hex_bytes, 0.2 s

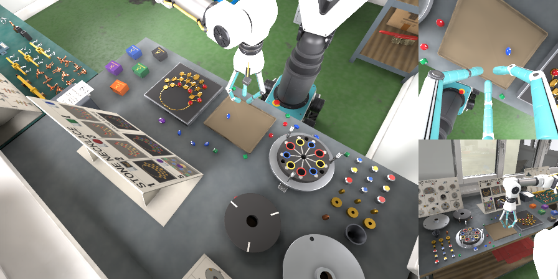R 78 593 465, -1 100 0, -78 0 62, 22, tips 0 -18 200, 15 8 199, -15 9 200. Base. Camera 668, -6 88 46, 100 7 0

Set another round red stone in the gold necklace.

7895BB8477EC800790DFD800800800800800800800800800800800800
